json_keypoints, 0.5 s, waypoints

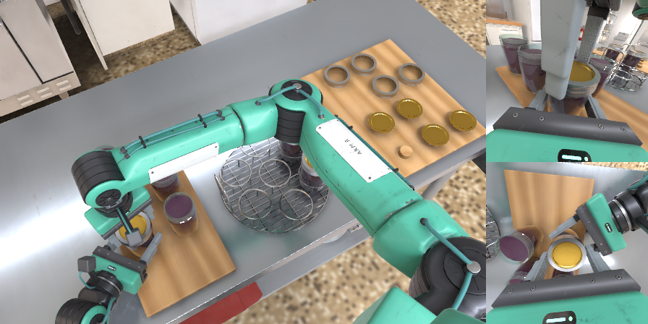R 581 -43 112, 0 0 -100, 9 100 0, 73. L 584 -52 55, 33 -92 -24, -94 -34 -1, 65. Base. Camera 194 31 882, 35 -38 -86, -75 -66 -2
{"right": {"points": [581.0, -43.0, 231.5, 577.1, -89.7, 111.6, 585.4, 3.2, 111.4]}, "left": {"points": [544.5, 57.3, 83.3, 543.7, -66.8, 54.8, 624.1, -38.2, 55.3]}, "base": [0.0, 0.0, 0.000]}

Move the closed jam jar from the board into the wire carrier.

{"right": {"points": [580.1, -43.1, 231.3, 540.5, -63.6, 111.2, 619.7, -22.1, 111.3]}, "left": {"points": [544.9, 57.0, 83.0, 551.4, -64.7, 54.7, 617.8, -40.7, 54.9]}, "base": [-0.1, 0.0, 0.000]}
